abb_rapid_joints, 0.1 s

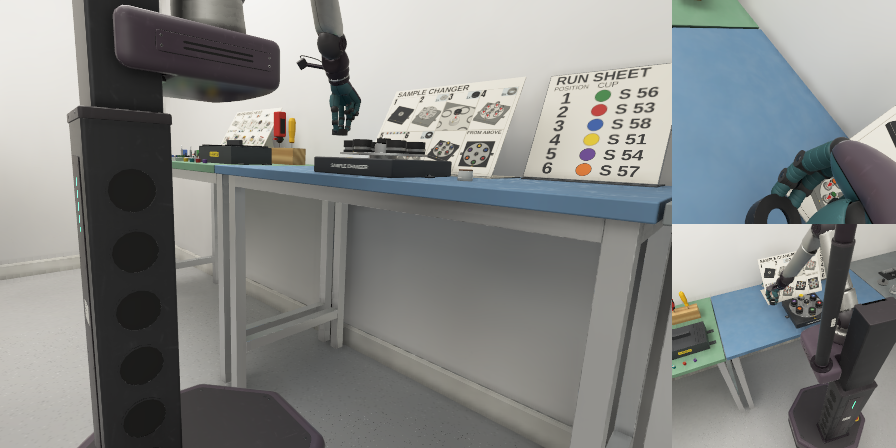R joints -13 35 11 111 7 -3 -17, 523 214 943, 0 0 -100, 88 48 0, 38, tips 15 20 124, 23 73 125, 6 73 125, -10 43 56, -22 42 51. Torso joints 739. Base. Camera -217 -698 861, 62 77 -17, 78 -62 3
MoveAbsJ [-12.5,35.4,10.7,111.1,7.2,-2.9,-16.8], vmax, fine, tool0;
g_MoveTo 38.3;
Set_thumb [15.5,19.6,124.3];
Set_index [23.5,72.8,125.2];
Set_middle [5.6,72.8,125.3];
Set_ring [-10.1,43.3,55.8];
Set_little [-21.9,41.8,50.7];
Set_torso [739.2];
Set_base [0.0,0.0,0.0];

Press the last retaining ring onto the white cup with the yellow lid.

MoveAbsJ [4.1,35.2,18.7,112.1,2.1,-1.6,-19.5], vmax, fine, tool0;
g_MoveTo 23.6;
Set_thumb [17.5,45.5,117.3];
Set_index [22.0,60.4,122.4];
Set_middle [5.6,59.8,121.3];
Set_ring [-10.2,43.1,55.7];
Set_little [-21.2,41.0,51.5];
Set_base [-0.1,0.0,0.0];
